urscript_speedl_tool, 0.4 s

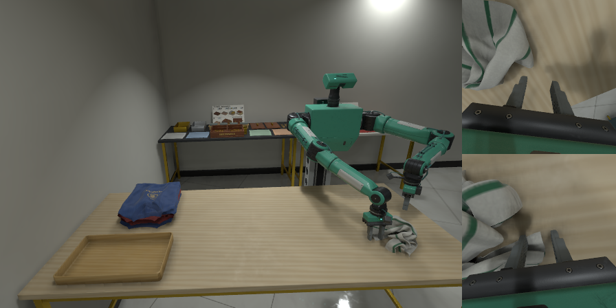R 646 783 940, 1 100 -9, -100 1 -2, 39. L 849 695 1060, 0 100 -1, 64 0 77, 40. Base. Camera 797, -1 35 94, 100 3 0

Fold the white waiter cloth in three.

speedl(in_tool([0.001, -0.001, 0.000, -0.01, 0.00, 0.00]), a=5) # right
rq_move(251) # right
speedl(in_tool([0.000, 0.000, 0.000, 0.00, 0.00, 0.00]), a=5) # left
rq_move(163) # left
set_base([0.000, 0.000, 0.000])
